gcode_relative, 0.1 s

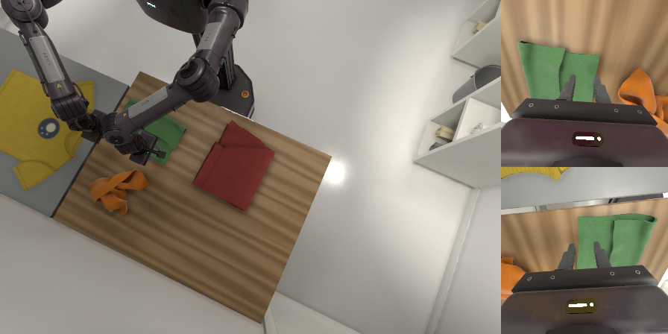R 557 -105 918, -10 1 -100, -99 3 10, 35. L 564 86 917, -10 0 -99, 99 -3 -10, 34. Base. Camera 671 532 2011, -18 -7 -98, -39 92 0

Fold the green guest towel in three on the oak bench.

T1 G91 G1 X-4.0 Y0.0 Z-5.8 A-0.1 B-1.1 C0.0 S32.1
T2 G91 G1 X0.3 Y0.3 Z-4.7 A-0.1 B-1.1 C0.0 S33.9
